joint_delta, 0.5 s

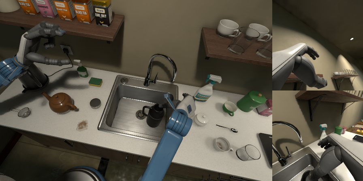R joints 0 24 32 115 25 -69 49, 668 -625 1116, 56 28 -78, 55 -83 9, 136, tips 21 -16 175, 30 149 177, 6 149 178, -18 150 173, -40 147 146. L joints 30 33 -40 122 -5 7 75, 623 -72 1414, 28 -96 -9, -28 1 -96, 102, tips 22 -4 177, 33 -128 178, 9 -128 178, -14 -57 94, -30 -55 84. Torso joints 584. Camera 211 -445 1775, 59 6 -81, 18 -98 6

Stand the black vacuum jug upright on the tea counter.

R466579491375731554300500t500500500i500500500m500500500r500500500l500500500 L696614298430449612572499t500500500m500500500r500500500l500500500
